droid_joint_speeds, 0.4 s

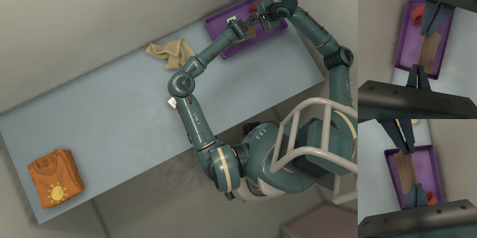R joints 75 28 -60 78 71 -85 -61, 609 -117 975, 30 28 -91, 91 19 36, 4. L joints 99 13 -99 77 84 -64 -14, 590 -23 975, 39 -22 -89, -92 -19 -35, 5. Torso joints 360. Base. Camera 129 351 2061, 13 -4 -99, -25 -97 0

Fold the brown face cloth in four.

[0.13, -0.06, 0.03, 0.19, 0.20, -0.42, 0.33, 1.00, 0.13, 0.24, 0.13, 0.33, 0.35, -0.26, 0.04, 1.00, -0.001, 0.000, 0.000, 0.000]
